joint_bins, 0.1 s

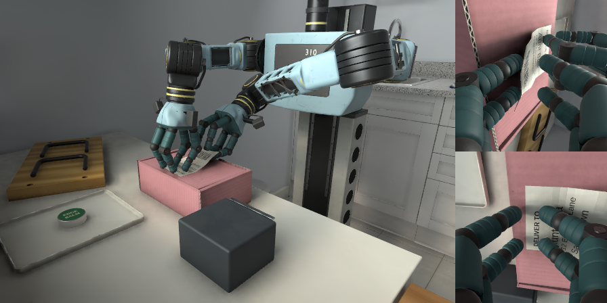R joints 90 8 -87 65 -100 87 56, 574 -7 98, 17 0 -99, -99 -1 -17, 15, tips 19 -16 131, 19 15 131, -19 15 131, -19 -16 131. L joints 95 14 -108 120 -149 94 113, 481 -10 110, 85 0 -53, 53 1 85, 13, tips 19 15 131, 19 -15 131, -19 -18 131, -19 15 131. Torso joints 595. Base. Camera 936 524 348, -66 -67 -33, -71 70 0

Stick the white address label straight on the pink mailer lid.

128 128 128 128 128 128 128 49 128 128 128 128 129 128 128 128 128 128 128 128 128 128 128 129 128 129 128 29 128 128 128 128 128 128 128 129 128 128 128 128 128 128 128 128
